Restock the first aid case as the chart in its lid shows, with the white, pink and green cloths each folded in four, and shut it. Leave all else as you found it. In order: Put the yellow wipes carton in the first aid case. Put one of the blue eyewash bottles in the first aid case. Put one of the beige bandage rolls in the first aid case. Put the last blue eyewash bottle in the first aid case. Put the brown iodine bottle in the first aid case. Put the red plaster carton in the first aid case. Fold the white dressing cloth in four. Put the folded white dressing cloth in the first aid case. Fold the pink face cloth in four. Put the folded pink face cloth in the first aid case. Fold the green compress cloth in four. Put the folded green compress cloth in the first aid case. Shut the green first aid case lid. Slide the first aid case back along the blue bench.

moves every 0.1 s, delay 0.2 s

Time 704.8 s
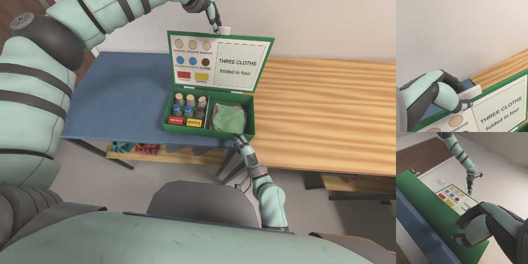C562 R539619303475556579483417553020t513523604i518555605m503556605e557611185 L520557379552585491484499401014t513474605i517447605m504448605e433534317 E506554

L499498496501500500500
hold
L500499499
hold
Li501500500
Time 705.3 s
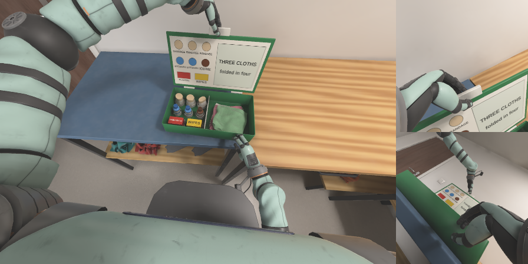C562 R539619303475555579483417553020t513523604i518555605m503555606e557611185 L519556377552585493484502401014t513474605i517448605m504448605e431533317 E506554

Rm500504501 L500498495501500499500
L499497490503501499500
Rm499504500 L498496485505501499500
L497496481506500499500
L497497479506500499500i499500500
L497498477507500499500
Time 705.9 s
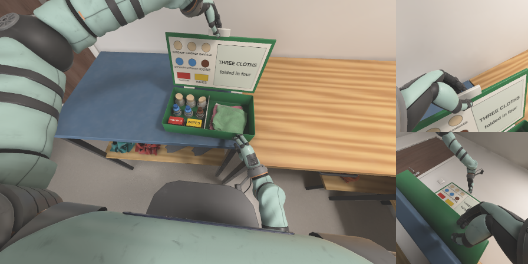C562 R539619303475555579483417553020t513523604i518555605m504555605e557611185 L519556373553584496483506402014t513474605i518448605m504448605e428534316 E506554

L497499476507500499500
Rm500504502 L496500476507500499500
L496501477507501499500
L497502477507501499500
L497503477506500499500
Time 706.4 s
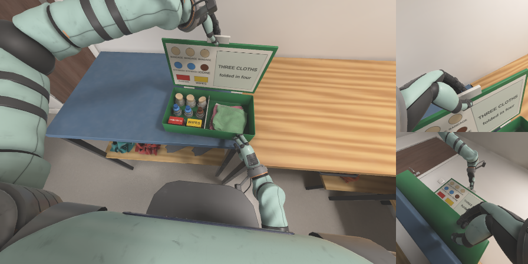C562 R539619303475555579483417553020t513523604i518555605m503556605e557611185 L517555362555583508484520403014t513474605i517448605m504448605e419534313 E506554

R501499500 L497504478507500499500
R503498498499498499500e512500500 L497505478507500499500
R507496495498496499500m500503501e525500499 L497505478507500499500
R512495492498494499500e537498498 L497507478507500499500
R515494490498492499500m500499500 L498508478507500499500
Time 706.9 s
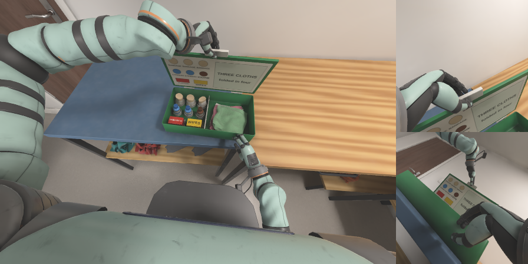C562 R539619303474556579482417553021t513523604i518555605m503557606e559611185 L515558350557580519485533407014t513474605i517448605m504448605e413538311 E506554

R517493490497490499500m500497499 L498508478507501499500
R518494492497489498500 L497510479507501499500
R519495495497489498500 L497511480507500499500e497514498
R520496497498490499500e530494508 L497511480507500499500t499499500
R521496499498490499500e526494509 L497512480507500499500
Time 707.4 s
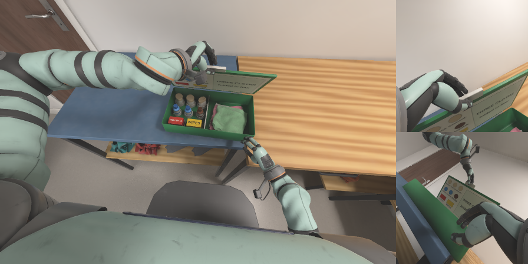C562 R547616299463561570471421554020t513523604i518555605m503557606e581608184 L513563339559575530485546413014t513475605i517448605m504448605e410546310 E506554

R522496499498489498500e529493512 L497513481507500499500
R522496500498489498500 L497513482507500499500t500498499
R521497501498489498500 L497514483507500499500
R519497502498489498500 L498515483507500499500e500529492
R517498503498490498500 L499516483507501498500e499559478
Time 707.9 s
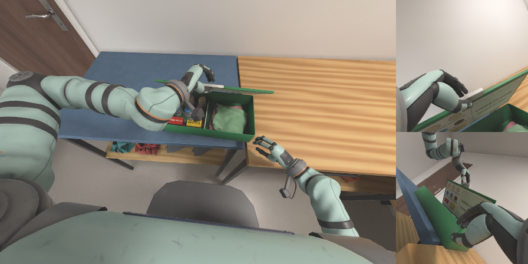C562 R559615297452565559458424550020t513523604i518555605m503556605e598604190 L512570329560569540486558420014t512474605i517448605m504448605e409557308 E506554

R514499505499490498500 L497516485507500498500e499584459
R511499508499489499500 L495517487507499499500e500573454
R510500515499489499500 L496517487508499499500e497541465
R511502522499489499500 L497518488508500498500e494520477
R510503527500489499500 L498520489507500498500e493512482
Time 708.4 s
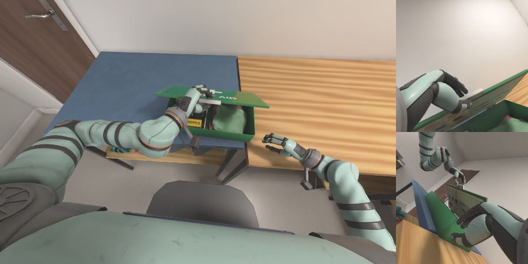C562 R567615300443568545446427542020t513523604i518555605m503556605e610600200 L510579321562562548488568428014t512474604i517448605m504448605e409588294 E506554

R509504530500489499500 L498520489507500499500e494510484
R506504530500489499500 L498519489508501499500t501499500e494508485
R503504529500490499500 L498520491508500499500e495508487
R499503530500490499500 L498520492507500498500
R495504529500491499500 L498519492507500498500
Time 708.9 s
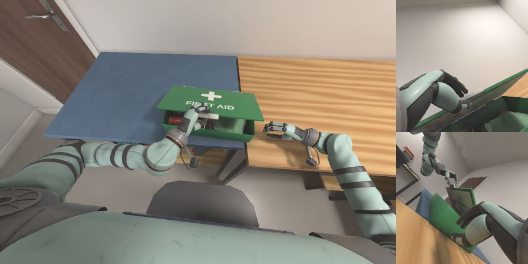C562 R572617315435569532438427530020t513523604i518555605m503556605e616600224 L509591315563553557490578439014t512474604i517448605m504448605e405596283 E506554

R492504526500493499500 L498517493506501499500
R492502521500494499500e488501534 L499514495505501500500
R493501515500495499500e488501526 L499509497504500500500t501498500
R495500510500497500500e491501518 L499506497502500499500
R497499505e495501509 L499502498501500499500
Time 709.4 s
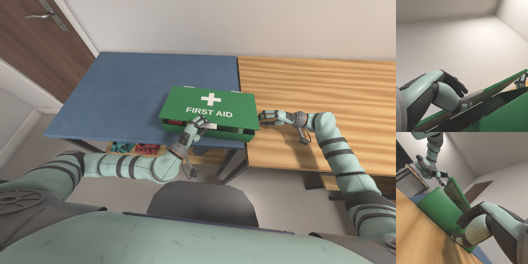C562 R570620329431569520433428519020t513523604i518555605m503556605e612599247 L509601312564544562491585449014t513474604i517448605m504448605e404600276 E506554

R499499501e498501503
R500499499500500499500 Lt500498500
hold
R499498499
hold
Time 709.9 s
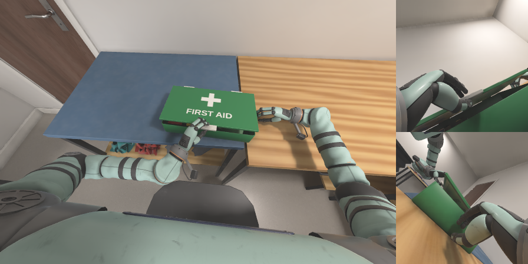C562 R569621332430569518433428517020t513523604i518555605m503556605e610600252 L509603311565542563492587451014t513474605i517448605m504448605e404600275 E506554

hold
L499499500
Lt500498499
hold
L499498499
hold
L499499499t500499499
L499502498501499500500
L499503498502499500500
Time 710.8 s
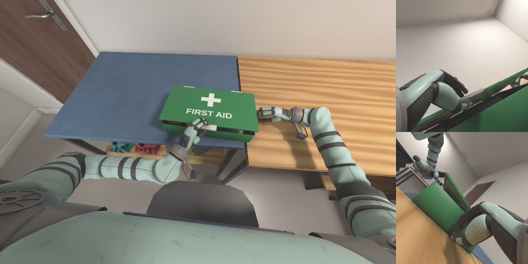C562 R569621332431570518433428517020t513523604i518555605m503556605e610600252 L509603312565542563492587451013t513473604i517448605m504448605e404600275 E506554

L499504498502500500500
L499504499502500500500
L499504499502500500500
L499504499t500499500
L499504499502500500500
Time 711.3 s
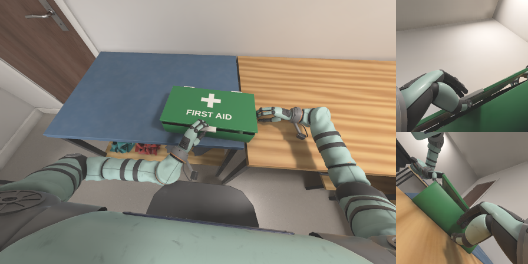C562 R569621332431570518433428517020t513523604i518555605m503556605e610600252 L508605311564540565492588453013t513474604i517448605m504448605e404601274 E506554

L499504499
L500504499502500499500e502499503
L500504499t500500501e502499503
L500503499501500500500e501501500
L499503499501500500500
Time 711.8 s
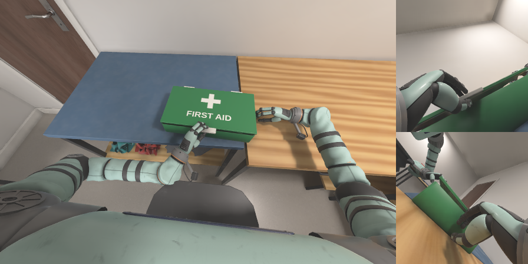C562 R569621332431570518433428517020t513523604i518555605m503556605e610600252 L508608311565537567493590456013t513473604i517448605m504448605e405602274 E506554

L499504499501500500500
L500505499501500500500
L500505500501500500500m500504500
L500505500501500500500i501502500m500506499
L500498500m499508498
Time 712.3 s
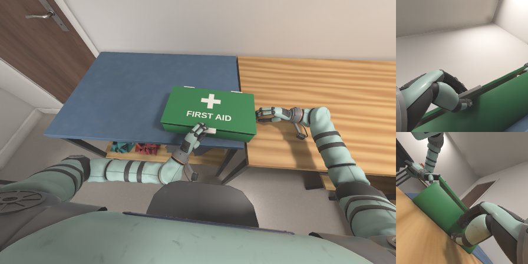C562 R569621333431570518432428517020t513523604i518555605m503556605e610600252 L508610311565535568493591459016t513473605i517446606m504443606e406602274 E506554

Li500504499m499509497
Li500504499m500510497
hold
Li500503499m501509497
Lm500509497
Lm500510496
L500502500
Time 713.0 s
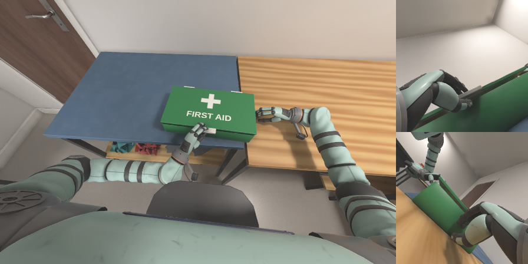C562 R569621332431570518433428517020t513523604i518555605m503556605e610600252 L508609311565535568493591460014t513473605i518448605m503445606e406603274 E506554

L500504500m501510496
L499505500m501511496
L499505500i499501500
L500506500
L500506500m500513495
L500507500
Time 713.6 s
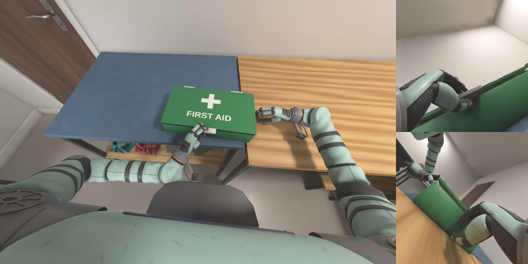C562 R569621333431570518432428517020t513523604i518555605m503556605e610600252 L508610312565534568494592460015t513473605i518447605m504444606e406603274 E506554

L500507501m500515494
L500507501i500504499m500516494
L500507501m500517493
L500507501i500504499
L500507501m501518493
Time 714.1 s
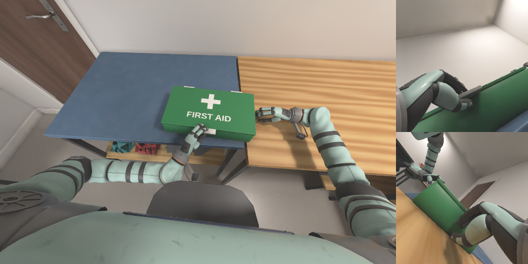C562 R569621333431570518433428517020t513523604i518555605m503556605e610600253 L508612311565534568494592461015t513473605i518447606m503444606e406603274 E506554

L500508501m501519492
L500509502m501520492
L500509502m500521491
L500499501499500500500i499506498m501523490
hold
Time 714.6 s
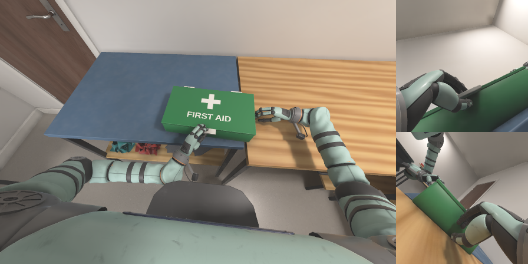C562 R569621333431570518432428517020t513523604i518555605m503556605e610600253 L508612312565533569494592462017t513473605i518445606m504442607e406604274 E506554

Li500505498m501522489
hold
L500503498498500501500
Li500501500
L497504501497500501500t500504500i500496501m502516491
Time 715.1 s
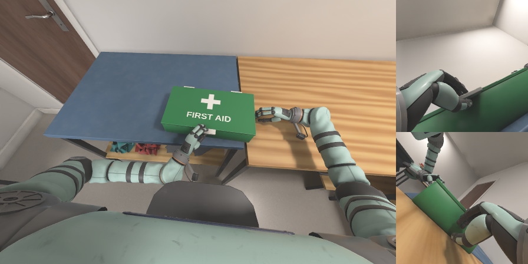C562 R569621333431570518433428517020t513523604i518555605m503556605e610600252 L509611311565533569494592462012t513473605i518451604m503448605e406603273 E506554

L497503501t500505500i500493501m502513492
L497501501t500503499i500495501m502515491
L497500500t500506499i500491500m502508493
L497500497t500502500i500497501m502510494
L497500495t500507500i500493500m502503496
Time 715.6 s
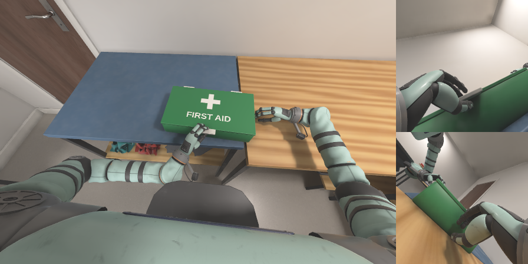C562 R569621333431570518433428517020t513523604i518555605m503556605e610600252 L509610311565534568493592460017t513477605i518445605m501449604e406603273 E506554

L496499492t500502500i500498500
L493498488t500507500i500493500m501495499
L491497485499501500500t500501500i500499500m501496500
L487496485498502501500t500506500i500494500m500487503
L482494486497503502500t500502500i500499500m500490504
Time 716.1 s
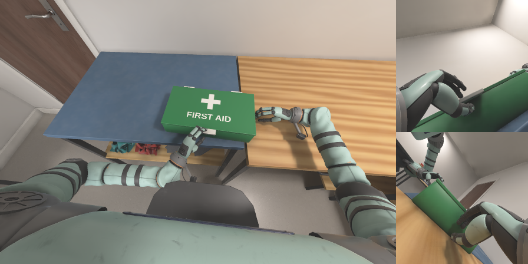C562 R569621332431570518433428517020t513523604i518555605m503556605e610600252 L506610307565535568493591459028t512484604i518437605m504448601e404603271 E506554

L477492488495505503500t500507500i500493500m499486504e473475501
L473491492494507504500t500502500i500499500m500494502
R498499499 L472490497495507505500t501506500i500494500m500491501
R497499499 L472489500495506506500t501502500i500499500m500497500
R497499500 L472488502496505506500t500507500i500493500m500493500
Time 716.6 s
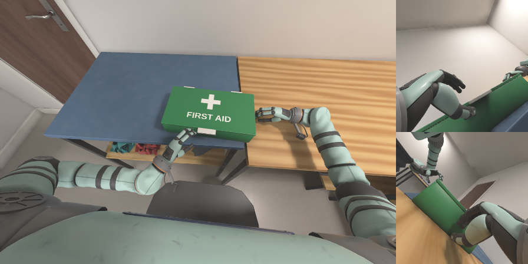C562 R569621333431570518433428517020t513523604i518555605m503556605e610600252 L495607301568545558483587453044t512489604i518432605m504433605e391592270 E506554

R497499500 L474489502498503506500t500502500i500498500m500498500
L480491502499502504500t500507500i500493500m500493500e486468499
R498498499 L489493501498502502500t500511500i500489500m500489500e489488485
R498499499 L491493501t500514499i500488500m500486500e488512452
R498499499 L491494501500501502500e492529430
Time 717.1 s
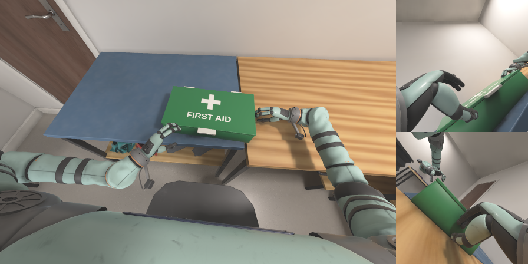C562 R568621333431570518432428517020t513523604i518555605m503556605e610600252 L482602303567555550471581450058t513496605i518425606m504425606e378571269 E506554

R498498499 L487494501500501503500i500495499e503534422
L488496501500500502500t500502500e511533434
Le516529454
R500499500 L499499501e517524469
Le515518478
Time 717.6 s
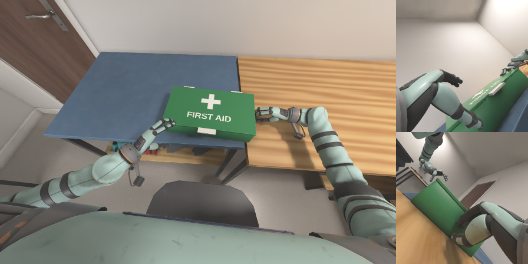C562 R567621333431570518432428517020t513523604i518555605m503556605e610600252 L477600303566558548467579449081t512508604i518413605m504413605e377583237 E506554

Le512513485
Le509510489
Le507507492
L498498499501500501500t500502500i500499500m500498500
R499499499 L492495500500501502500e494492501
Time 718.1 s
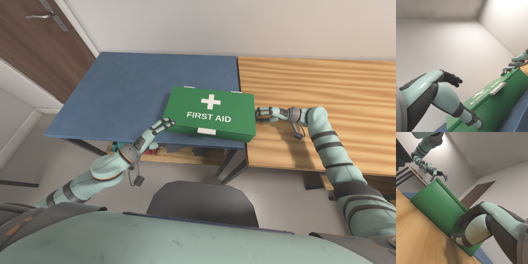C562 R567621333431570518432428517020t513523604i518555605m503556605e609600252 L477600304566558548468579449081t513508604i518413605m504413605e384592225 E506554

R498499500 L486494502499501503500e490487501
R497498500 L485494503499501503500t500501500i500499500m500499500e492489499
L488494502499502502500e494491499
R498499499 L492495501e496494500
Rm500503501
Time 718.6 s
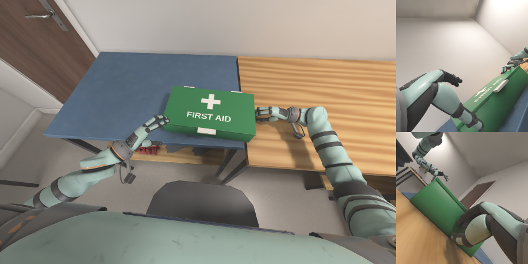C562 R566621333430570518433428517019t513523604i518555605m503554605e609600252 L471598305564561546463577448081t513510603i518412604m504411606e381588224 E506554

hold
L499499499
Rm500504501
hold
Rm500505501
hold
R497499499
R495499499m500505502
R494499499m500506502
R492499499500499499500
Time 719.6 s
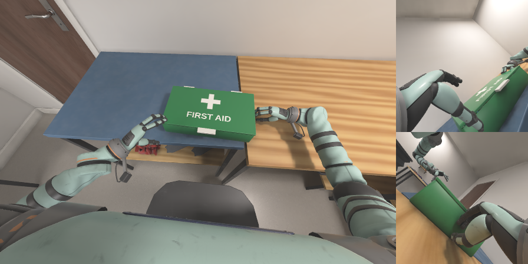C562 R566621333430569518433428517019t513523604i518555605m503554604e609600252 L470597305565562545463577449081t512510603i518412605m504411606e380586223 E506554

R490499500500498499500
R490499500m501508502
R489499501500498499500i500501500
R490499501500498499500m501509502
R492499501500498499500
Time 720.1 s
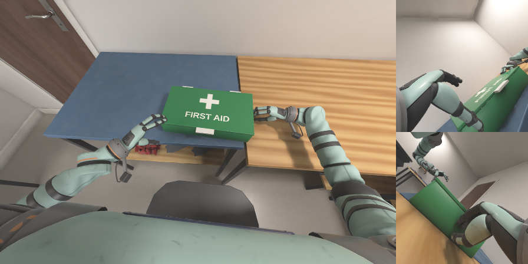C562 R564621333430569518433428517019t513523604i518555605m503553605e608601253 L470597305564562545462577449081t512510603i518412605m504411606e379586223 E506554

R492498501500498499500m500508502
R492498501501498499500m500508502
R492498502
R491498503500498500500m499509502
R491498503
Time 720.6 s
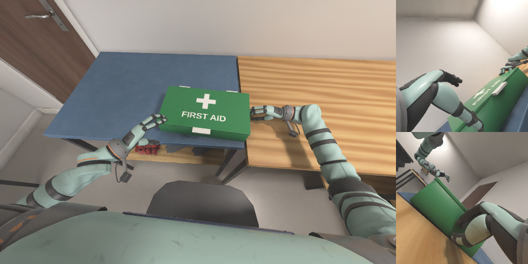C562 R561621334430570516432428515020t513523604i518556605m504555605e607601255 L470597305564562545462577449081t512510603i518412605m504411606e379586223 E506554

R491499503500498499500m499510503
R492498503
R493498503
R493498504500498500500
R493498504m499506501
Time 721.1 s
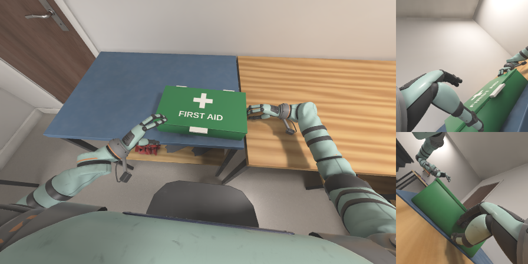C562 R558621336430570514432428513021t513523604i518556605m503557606e605601258 L470597305565562545463577449081t512510603i518412605m504411606e380586223 E506554

R493498505
R493498505500499499500m499506501
R493498504
R494499503500499499500
R495499503
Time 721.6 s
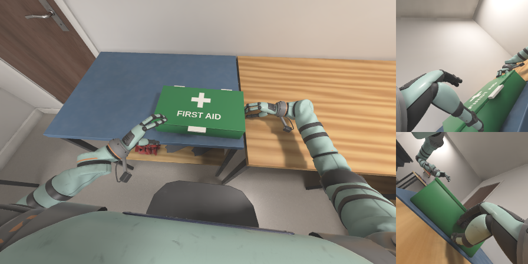C562 R556621338429569512432428512020t513523604i518556605m503556606e603600261 L470597305565562545462577449081t512510603i518412605m504411606e379586224 E506554

hold
hold
hold
Rm500505501
hold
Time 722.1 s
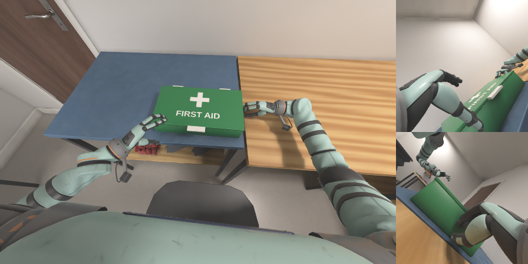C562 R556621339429570512431428511021t513523604i518556605m503557606e603599263 L470597305565562545463577449081t512510603i518412605m504411606e380586223 E506554

Rm500504501
hold
Rm500503500
R501497499m500502500
R506496498m500501500
R512495497m500499500
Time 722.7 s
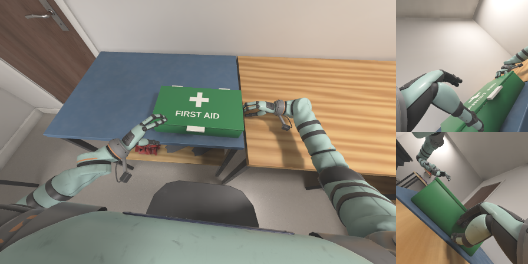C562 R555621339429570512431428511021t513523604i518556605m503558606e603599263 L470597305565562545463577449081t512510603i518412605m504411606e380586223 E506554

R518494496m500497499e503498499
R520491495500501500500t500496500i500504500m500500499e504499495
R519488493500504499500e509499489
R519486491500506498500t500493500i500506500m500505500
R519483490499507498500t500494500i500506500m500506500
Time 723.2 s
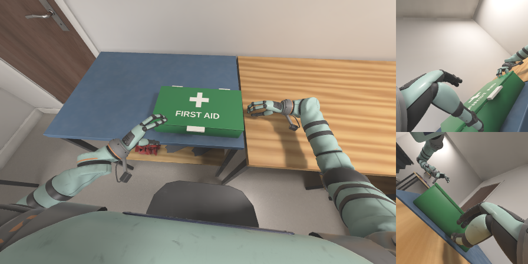C562 R563618338430570512431429512022t513523604i518556605m503558605e605599261 L470598305565561545463577449081t512510603i518412605m504411606e380586223 E506554

R517482489499508498500t500495500
R515481488500508498500t500492500i500507500m500507500
R514480488500508498500t500495500i500504500m500504500
R512481488499508498500t500491500i500508500m500508500
R510482489499508498500t500497500i500503500m500503500
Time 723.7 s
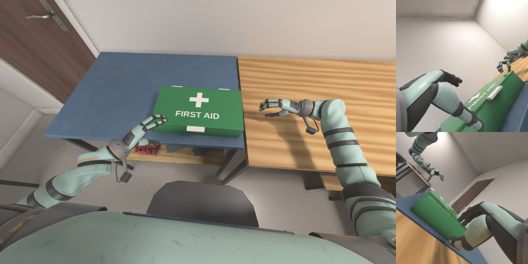C562 R572610333435573521430432522038t513514604i518565605m503565605e613598250 L470598305565561545463577449081t512510603i518412605m504411606e380586223 E506554

R510482489499508498500t500493500i500507500m500507500
R510482490499508498500t500497500i500503500m500503500
R509483490499508498500t500492500i500508500m500508500
R508484489499508498500t500497500i500503500m501503500
R507483489499508498500t500493500i500507500m501507500
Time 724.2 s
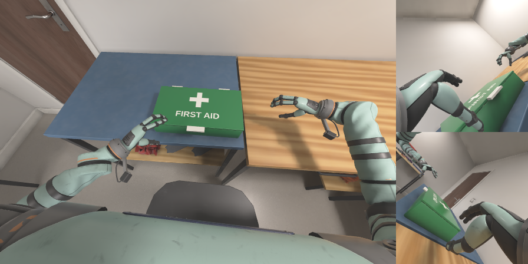C562 R579600328443577529432436534055t512506604i518573605m503573605e620594238 L470598305565561545463577449081t512510603i518412605m504411606e380586224 E506554

R506483489498508499500t500497500i500503500m500503500
R506483489498508499500t500492500i500508500m500508500
R505485491499508498500t500497500i500503500m500503500
R503487492499507498500t500493499i500506499m500508500
R501490494500505499500t500496500i500503500m500504500
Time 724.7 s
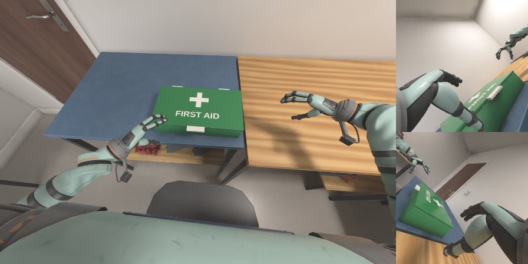C562 R583592322451580535436439547071t512498604i518581606m503581605e625589228 L470598305565561545463577449081t512510603i518412605m504411606e380586224 E506554

R500492495500503500500t500494499i500505499m500506500
hold
R500497498
R500498499500500499500
hold
